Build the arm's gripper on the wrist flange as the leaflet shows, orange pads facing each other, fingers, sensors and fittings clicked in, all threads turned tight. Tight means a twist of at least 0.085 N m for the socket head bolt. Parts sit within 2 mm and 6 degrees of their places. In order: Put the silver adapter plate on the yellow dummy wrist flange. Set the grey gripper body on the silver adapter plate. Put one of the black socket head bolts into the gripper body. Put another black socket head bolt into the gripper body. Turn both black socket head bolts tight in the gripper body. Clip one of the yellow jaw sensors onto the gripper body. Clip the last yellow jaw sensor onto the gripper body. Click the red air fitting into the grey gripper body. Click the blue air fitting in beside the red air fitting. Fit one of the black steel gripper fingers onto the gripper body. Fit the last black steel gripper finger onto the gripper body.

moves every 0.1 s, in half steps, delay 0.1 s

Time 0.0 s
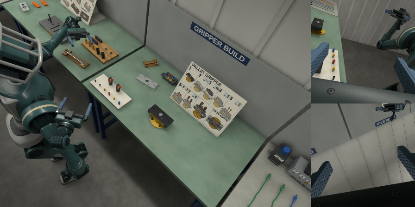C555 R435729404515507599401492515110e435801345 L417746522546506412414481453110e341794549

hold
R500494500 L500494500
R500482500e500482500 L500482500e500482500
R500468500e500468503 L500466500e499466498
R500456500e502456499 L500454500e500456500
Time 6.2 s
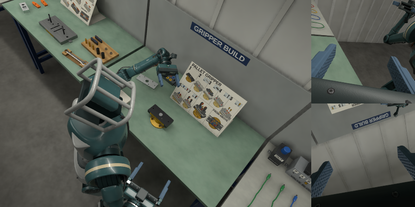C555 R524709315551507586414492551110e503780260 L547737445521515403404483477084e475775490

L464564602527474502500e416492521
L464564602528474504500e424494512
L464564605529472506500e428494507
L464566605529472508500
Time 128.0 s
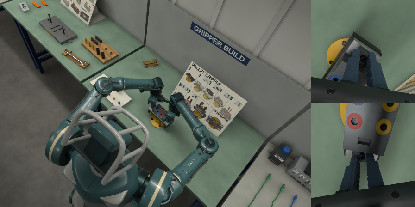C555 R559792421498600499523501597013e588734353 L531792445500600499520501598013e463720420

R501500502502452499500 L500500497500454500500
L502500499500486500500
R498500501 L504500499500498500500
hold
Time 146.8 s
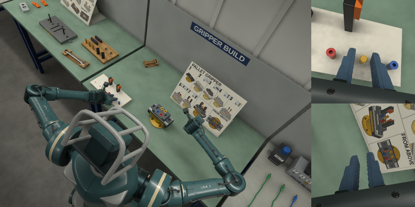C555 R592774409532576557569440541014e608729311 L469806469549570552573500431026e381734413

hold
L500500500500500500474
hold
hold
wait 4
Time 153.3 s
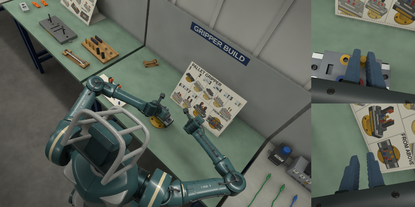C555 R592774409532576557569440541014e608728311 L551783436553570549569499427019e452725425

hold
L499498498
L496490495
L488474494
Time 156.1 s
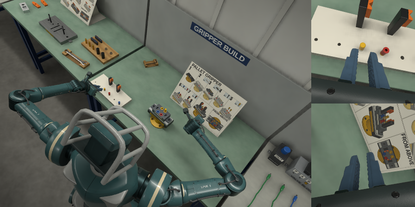C555 R592774409532576557569440541014e608728311 L445798479550569552572500431018e369731401

L500500500
hold
L501502502500500500508
L505506506
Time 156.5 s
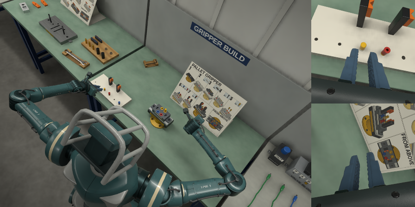C555 R592774409532576557569440541014e608728311 L445798479550569552572500431020e369731401

L511512512
L518522517
L521528522
L522528523
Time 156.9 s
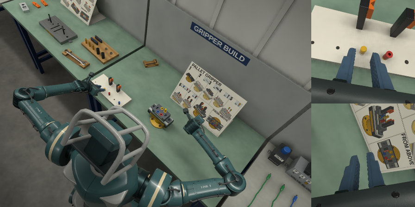C555 R592774409532576557569440541014e608728311 L448803483550569552572500431026e374731406

L519522518
L512514513
L506508508
hold
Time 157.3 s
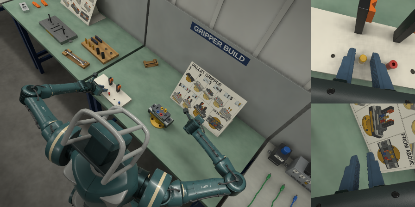C555 R592774409532576557569440541014e608728311 L451806486550569552572500431026e378732410

hold
hold
L502500499498502501474
L502498499
L502498499
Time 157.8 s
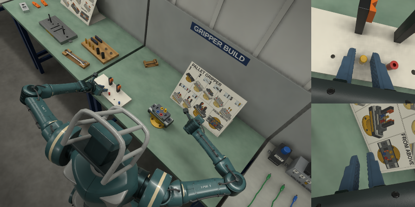C555 R592774409532576557569440541014e608728311 L452806486550569552572500430020e378732410

hold
L500492500
L502478499
L512450496
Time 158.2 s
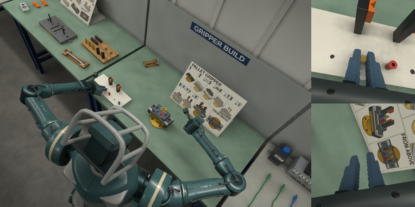C555 R592774409532576557569440541014e608728311 L452805486550569552572500430010e378731410

L524424489
L550418477
L576426465
L590438457
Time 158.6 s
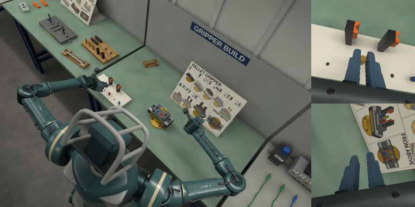C555 R592774409532576557569440541014e608728311 L460789482550569551572500430010e377728409

L596448455
L601458451e549480535
L603464450500502500500e562474539
L604470449e573478540
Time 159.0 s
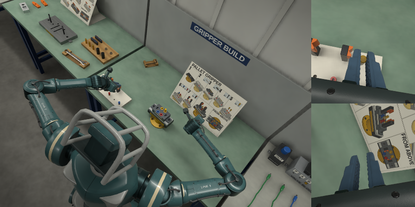C555 R592774409532576557569440541014e608729311 L482779472550570551572500430010e388724417

L607474449e577486539
L607480449e585484536
L606484448e594486532
L607486449502502499500e599488525
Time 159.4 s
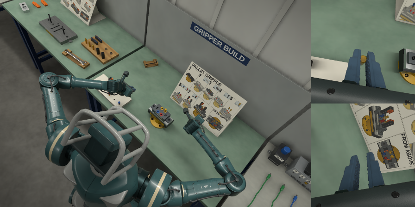C555 R592774409532576557569440541014e608729311 L505773461550570551571500430010e407720425

L607490449e604490519
L606494448e607496512
L606502448e611502504
L601514451e608506496
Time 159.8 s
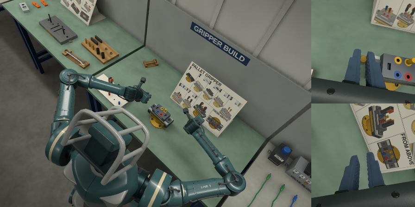C555 R592774409532576557569440541014e608729311 L529771449551569551571500429010e431719428

L589522455e594514492
L560526470e564516492
L531526484
L511516494500502500500
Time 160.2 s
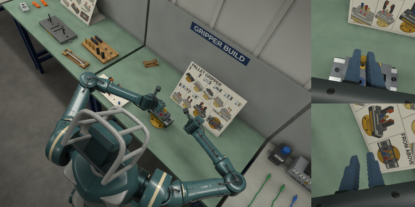C555 R592774409532576557569440541014e608729311 L546776441551570551571500429010e446722426

hold
hold
L497506500499500498500
L498510501
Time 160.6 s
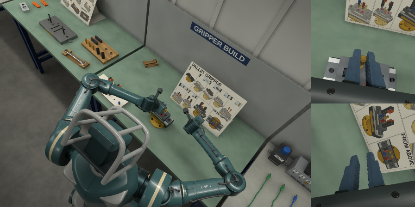C555 R592774409532576557569440541014e608729311 L547778441551569551570500429010e446723426

L498514501499500498500
L498516501
L498516501
L498516501
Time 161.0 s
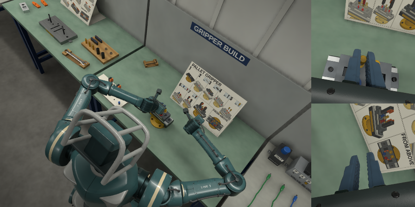C555 R592774409532576557569440541014e608729311 L546781441552569550570499429010e446725427

L500512500
L500508500
hold
hold
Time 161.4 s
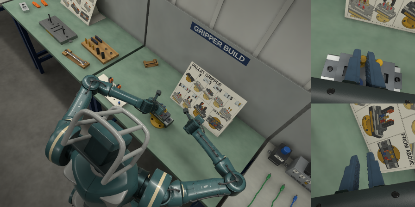C555 R592774409532576557569440541014e608729311 L546783441552569550570499429010e446726427

L499500498
hold
L500502500
L500506500
L499512498
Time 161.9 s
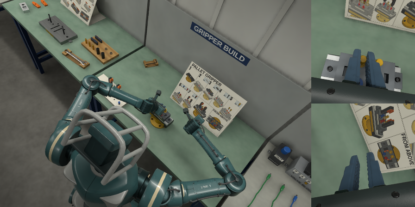C555 R592774409532576557569440541014e608729311 L546784441552569550570499429010e446727427

L499518498
L499524498
L499530498
L499532498
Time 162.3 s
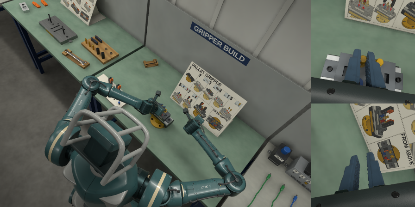C555 R592774409532576557569440541014e608729311 L546784441553568551570499429010e446728427

L499532498
hold
hold
hold
L499524498
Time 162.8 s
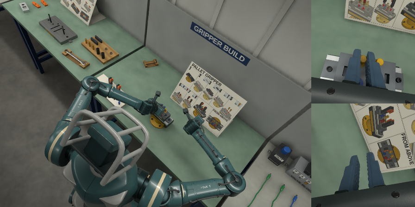C555 R592774409532576557569440541014e608729311 L546784441553567552570499429010e446728427

L499516498
L499508498
L499502498
L499498498e502488499
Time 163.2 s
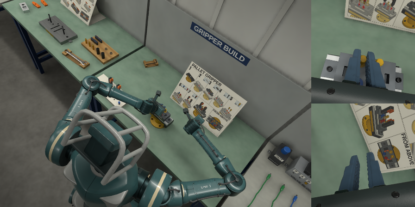C555 R592774409532576557569440541014e608729311 L546784441552569551570499429010e446727427

L499496498
hold
L499494498
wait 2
L499494498499500498510
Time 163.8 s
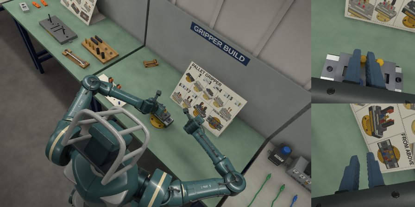C555 R592774409532576557569440541014e608729311 L546784441552569550570499429010e447726427

L499496498499500498508
hold
hold
L499496498
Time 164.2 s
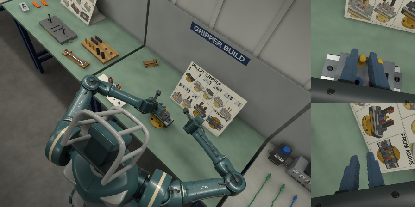C555 R592774409532576557569440541014e608729311 L546783441552569550570498429018e446726427

L496488498
L484470495
L466452491
L439448499
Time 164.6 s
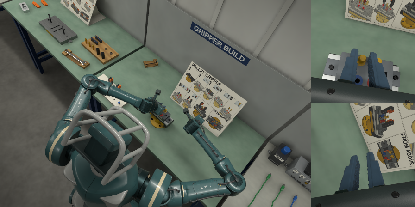C555 R592774409532576557569440541014e608729311 L544779440552569550570498429018e442722427

L405464514501498502500e406472505
L383484528e383484501
L378496534e374500492
L381506538e371508482
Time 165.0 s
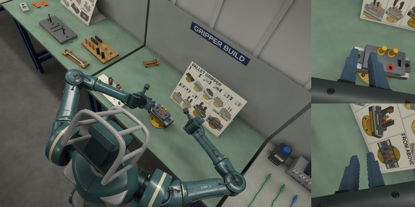C555 R592774409532576557569440541014e608729311 L522772443551569551571499429018e418719427

L382512539e377508470
L382518539
L383522541498498501500
L384526542
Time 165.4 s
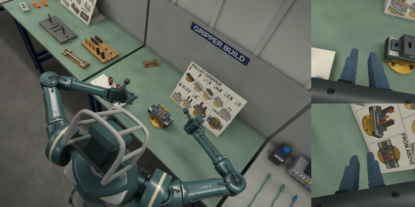C555 R592774409532576557569440541014e608729311 L496774452551569551571499430018e391723419

L385532544e410520440
L388538544
L394544545501498502500
L401556545
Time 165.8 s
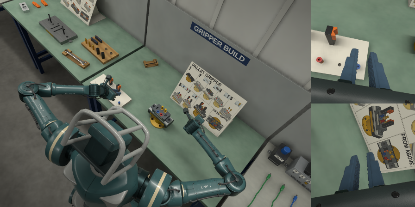C555 R592774409532576557569440541014e608729311 L471782462551569551572499430018e373728405

L415566544
L441564535
L471552522
L491532512
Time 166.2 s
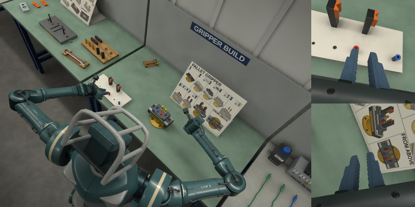C555 R592774409532576557569440541014e608729311 L454795470550569552572500431018e369731401

L500514503
hold
L500500500
hold
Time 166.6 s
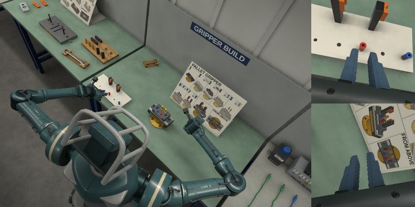C555 R592774409532576557569440541014e608729311 L454798471550569552572500431018e370732402

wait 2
L504504502500500500508
L508510507
L514518515
L517524520e526498531
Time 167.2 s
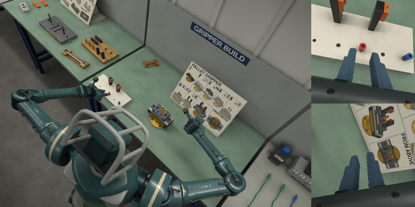C555 R592774409532576557569440541014e608729311 L455800472550569552572500431026e372732404

L520528520
L520526520
L516520515
L510512510
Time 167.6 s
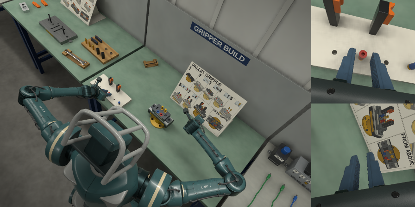C555 R592774409532576557569440541014e608729311 L460806476550569552572500431026e378733410

hold
hold
L500500500
hold
L500500500498500501474
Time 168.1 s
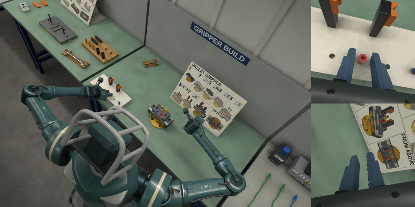C555 R592774409532576557569440541014e608729311 L460807477550569552572500431026e379733411

hold
L500500500500500500500
hold
hold
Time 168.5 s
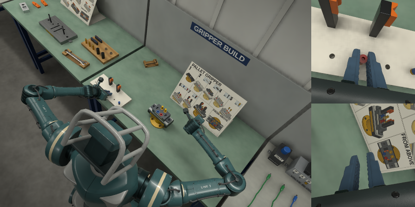C555 R592774409532576557569440541014e608729311 L461807477550570552572500431011e379733411

hold
L500500500
L500492500
L502478499
L511446494
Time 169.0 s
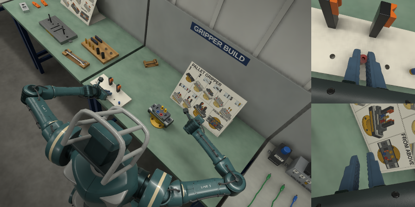C555 R592774409532576557569440541014e608729311 L460804477550570552572500431011e378732410

L528418487
L554412472
L576422458e523474518
L591436451e544472532
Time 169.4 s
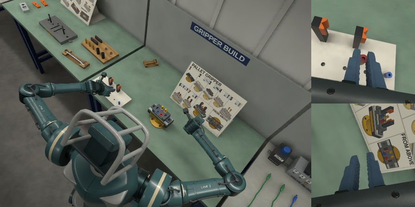C555 R592774409532576557569440541014e608729311 L472787471550570551572499431011e379727411

L599448445e553474537
L602456443e570478543
L604464442e577480542
L605470440e589482541
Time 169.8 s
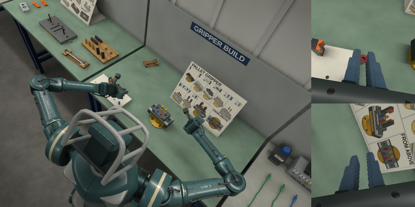C555 R592774409532576557569440541014e608729311 L494777459550570551572500431011e394722420

L608474441e598480536
L607480439e610482530
L607486439502502499500e614488522
L607492439e620490512
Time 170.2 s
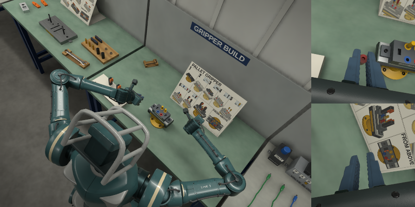C555 R592774409532576557569440541014e608729311 L518772445550570551572500430011e418718427

L609498438e621494504
L602510443e615506496
L591520449e603516490
L562526463e574516489
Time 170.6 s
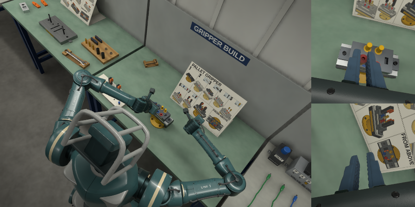C555 R592774409532576557569440541014e608729311 L541774433550570551572500430011e443719426

L531528482
L511518494
hold
hold
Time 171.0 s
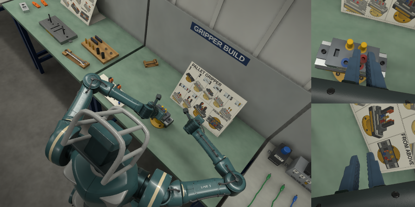C555 R592774409532576557569440541014e608729311 L545778430550570551572500430011e449721426

hold
L499506498498500501500
L499514498497500502500
L499520498
L499520498
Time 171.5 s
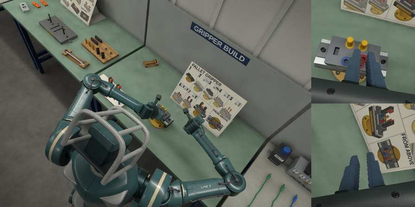C555 R592774409532576557569440541014e608729311 L545780430550571550572500430011e449723426

L499518498
L500512500
L500506500
hold
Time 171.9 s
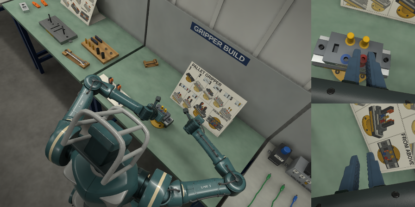C555 R592774409532576557569440541014e608729311 L545783430550571550572500430011e449724426

hold
hold
L500506500
L500512500
L500516500
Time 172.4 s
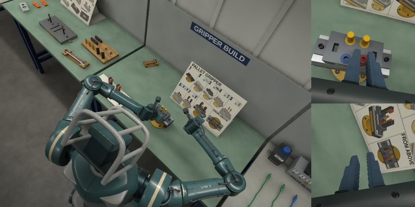C555 R592774409532576557569440541014e608729311 L545784430550570551572500430011e449725426

L499522498
L499526498
L500532500
hold
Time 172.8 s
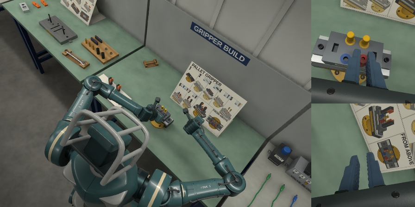C555 R592773409532576557569440541014e608729311 L545784430551569552572500430011e449726426

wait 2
L500528500
L500522500
L500514500
L500506500
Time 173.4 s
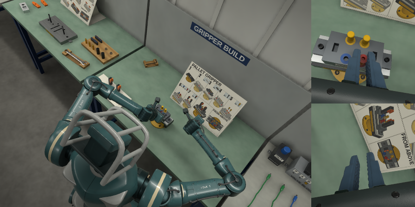C555 R592774409532576557569440541014e608729311 L545784430550569551572500430011e449726426

L500500500
L500496500
L500494500
L500492500
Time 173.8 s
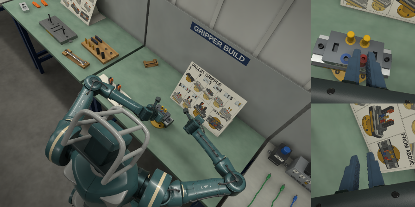C555 R592774409532576557569440541014e608729311 L545784430550571551572500430011e449725426

hold
hold
L500492500500500500510
L500492500500500500507
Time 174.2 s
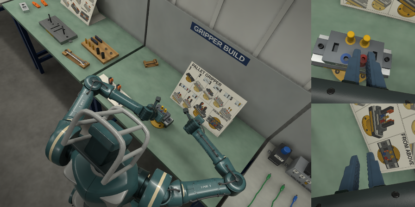C555 R592774409532576557569440541014e608729311 L545784430550571550572500430013e449725426

hold
L498506497500500500500
L498500497e502494499
L495492496e497488500
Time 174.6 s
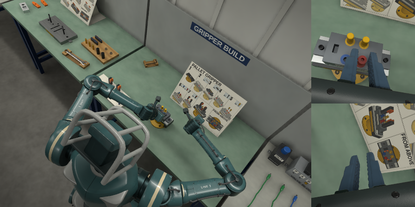C555 R592774409532576557569440541014e608729311 L545783430550570551572499430018e449724426

L487474492e490480500
L474452489
L448448497
L412462513
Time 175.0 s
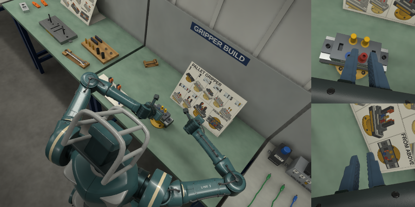C555 R592774409532576557569440541014e608729311 L538774428550570551571500430018e442719427

L389482526e385484507
L384498532e376494498
L385510537e376510488
L386520538e373518478
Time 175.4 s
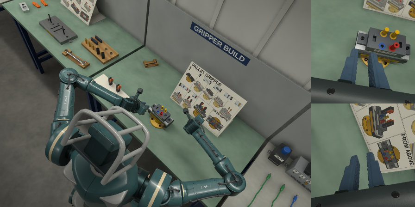C555 R592774409532576557569440541014e608729311 L513772435550570551571499430018e415718426

L390524540e377522467
L391532542500498503500e381526459
L394540542e395530451
L400550543e405532447
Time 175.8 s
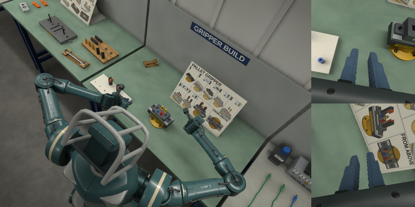C555 R592774409532576557569440541014e608729311 L489779444549571551572500431018e389723417

L411560542
L427572540
L450570533
L477550520
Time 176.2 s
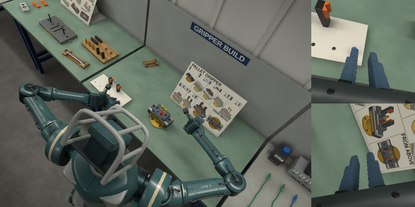C555 R592774409532576557569440541014e608728311 L473794453549571551572500431018e377730409

L494530509
L501514502
hold
hold
